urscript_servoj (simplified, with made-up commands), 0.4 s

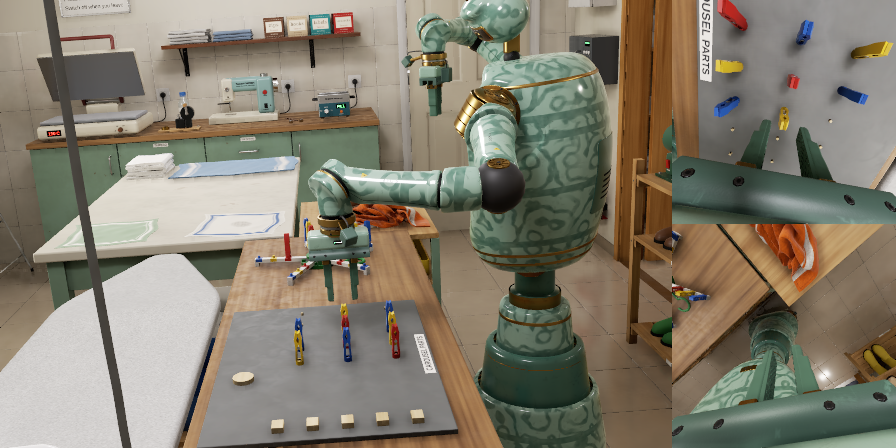R joints 131 45 -91 130 -92 113 -132, 298 -159 329, 0 0 -100, 0 -100 0, 21. L joints 126 118 -118 106 115 -115 -34, 232 602 94, -1 0 -100, 89 45 -1, 33. Torso joints 368. Base. Camera -371 1798 598, 44 -86 -27, -90 -44 -7
right: servoj([2.2950, 0.7896, -1.5949, 2.2670, -1.6071, 1.9696, -2.3018])
right: rq_move(206)
left: servoj([2.1996, 2.0631, -2.0619, 1.8510, 1.9986, -2.0072, -0.5963])
left: rq_move(178)
set_torso([0.368])
set_base([0.000, 0.000, 0.0000])

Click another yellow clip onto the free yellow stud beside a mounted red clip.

left: servoj([2.2184, 2.0685, -2.1399, 1.8286, 1.9268, -1.9204, -0.6403])
